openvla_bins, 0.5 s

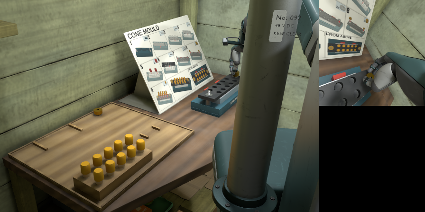R 296 -138 1254, -4 89 46, 5 -46 89, 22, tips 23 32 121, 23 66 125, 4 71 125. Base. Camera 515, 1 -90 -44

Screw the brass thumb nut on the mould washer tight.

126 129 127 131 97 69 108 128 130 129 127 130 128 128 128 128 128 128 127
